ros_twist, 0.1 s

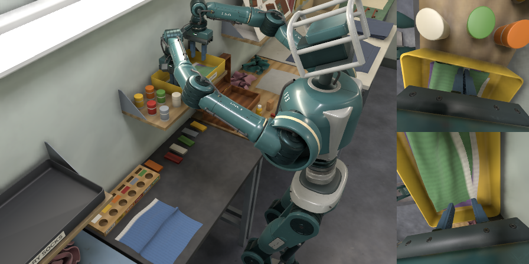R 576 -138 1207, 0 -1 -100, 100 -1 0, 40. L 568 52 1160, 0 0 -100, 100 0 0, 3. Base. Camera -142 1046 1958, 40 -65 -65, -85 -52 0

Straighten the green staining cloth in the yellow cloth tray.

right_twist: {linear: {x: 0.000, y: 0.000, z: 0.000}, angular: {x: 0.00, y: 0.00, z: 0.00}}
right_gripper: {position: 0.040}
left_twist: {linear: {x: 0.000, y: 0.000, z: 0.000}, angular: {x: 0.00, y: 0.00, z: 0.00}}
left_gripper: {position: 0.001}
cmd_vel: {linear: {x: 0.000, y: 0.000}, angular: {z: 0.00}}
